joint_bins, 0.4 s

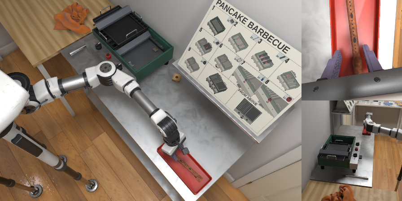R joints 28 91 91 77 93 69 -13, 475 -640 60, -2 -36 -93, -100 5 0, 45. Torso joints 583. Base. Camera 158 -706 1133, 39 27 -88, 58 -82 0

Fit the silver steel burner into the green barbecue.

73 134 128 198 135 127 80 104 127 128 128 128
